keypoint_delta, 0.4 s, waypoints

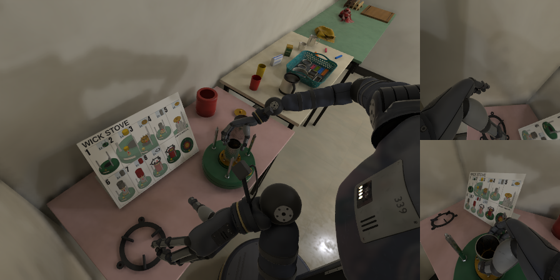R 162 702 561, -23 75 -62, -94 0 34, 58, tips 14 7 124, 21 79 126, 4 80 126, -13 73 121, -27 76 109. L -25 487 166, -64 64 42, 54 0 84, 96, tips 15 12 123, 21 -106 124, 4 -106 125, -13 -107 122, -28 -104 102. Camera 1621, 7 77 63, 100 -10 0

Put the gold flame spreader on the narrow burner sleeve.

R503434508517499493484499505t501494501i500512500m500512500r500519500l500516499 L500500500
